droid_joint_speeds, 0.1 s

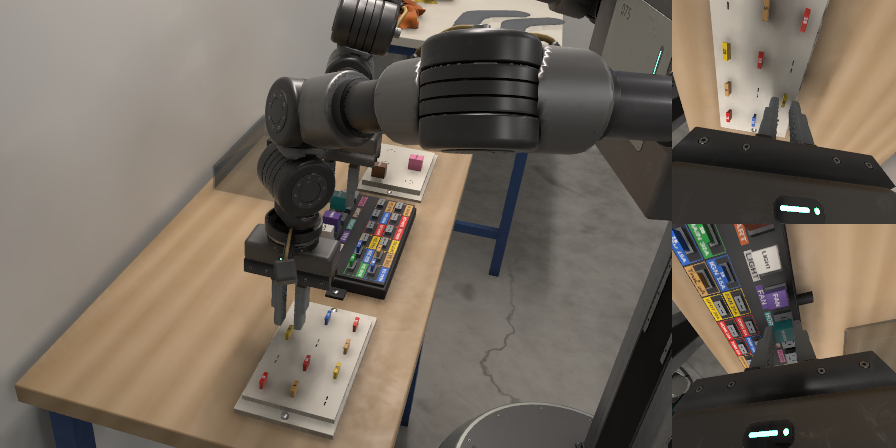R joints 102 3 -113 90 -67 12 102, 521 -43 76, 0 0 -100, 97 -26 0, 25. L joints 101 23 -122 85 -63 12 47, 582 236 49, 0 0 -100, 96 -26 0, 16. Torso joints 712. Camera 551 938 639, -2 -85 -53, -100 -1 7

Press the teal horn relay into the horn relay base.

[0.00, -0.01, 0.00, -0.01, 0.00, 0.00, 0.00, 1.00, 0.00, 0.00, 0.00, -0.01, 0.00, 0.00, -0.01, 0.86, 0.000]
